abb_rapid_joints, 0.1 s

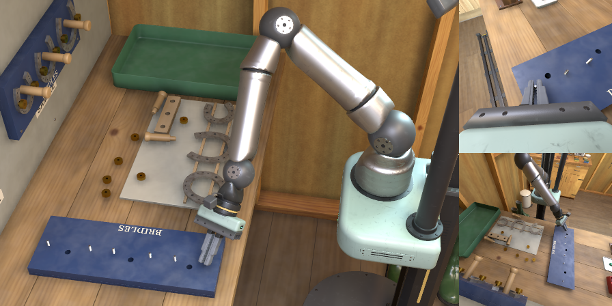R joints 20 51 58 127 30 -12 92, 446 329 47, 24 65 -72, 94 -34 0, 5. Torso joints 522. Base. Camera 193 1322 1373, 14 -71 -69, -98 -19 0
MoveAbsJ [20.4,51.3,57.8,127.1,30.3,-11.6,92.0], vmax, fine, tool0;
g_MoveTo 5.1;
Set_torso [521.9];
Set_base [0.0,0.0,0.0];

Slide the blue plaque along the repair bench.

MoveAbsJ [21.0,51.5,59.2,129.6,30.2,-13.9,92.5], vmax, fine, tool0;
g_MoveTo 0.0;
Set_base [0.0,-0.1,0.0];
